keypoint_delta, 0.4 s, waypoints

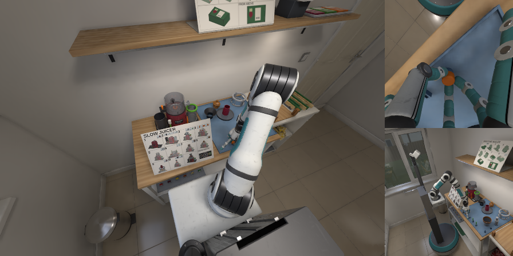R 306 821 506, 0 100 0, -24 0 97, 19, tips 0 -17 146, 111 -36 130, 10 14 146, -11 15 146, -111 -36 131. Base. Head -20 52. Camera 857, 0 79 62, 100 0 0

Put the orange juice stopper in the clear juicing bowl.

R497465505494500515502500485t500516491i490503508m491488492r509488491l510503508 B500500500
